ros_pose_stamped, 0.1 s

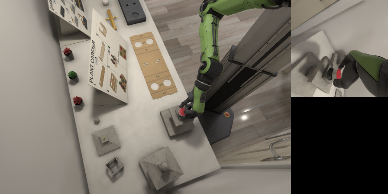R 347 -283 174, 33 -49 -81, 83 55 0, 20, tips 15 22 124, 16 69 125, 7 44 63, -10 42 56. Base. Camera 639 -375 931, -36 -11 -93, -37 93 3
pose: {position: {x: 0.3468, y: -0.2830, z: 0.1744}, orientation: {x: 0.450, y: 0.838, z: -0.144, w: 0.274}}
gripper: {position: 0.0200}
thumb: {thumb_x: 0.0154, thumb_y: 0.0218, thumb_z: 0.1243}
index: {index_x: 0.0157, index_y: 0.0692, index_z: 0.1254}
middle: {middle_x: 0.0065, middle_y: 0.0443, middle_z: 0.0630}
ring: {ring_x: -0.0100, ring_y: 0.0423, ring_z: 0.0561}
base: {forward: 0.0000, left: 0.0000, turn_left: 0.000}

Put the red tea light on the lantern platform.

pose: {position: {x: 0.3443, y: -0.2814, z: 0.1663}, orientation: {x: 0.450, y: 0.838, z: -0.144, w: 0.273}}
gripper: {position: 0.0048}
thumb: {thumb_x: 0.0162, thumb_y: 0.0338, thumb_z: 0.1221}
index: {index_x: 0.0163, index_y: 0.0580, index_z: 0.1230}
middle: {middle_x: 0.0065, middle_y: 0.0444, middle_z: 0.0630}
ring: {ring_x: -0.0100, ring_y: 0.0414, ring_z: 0.0566}
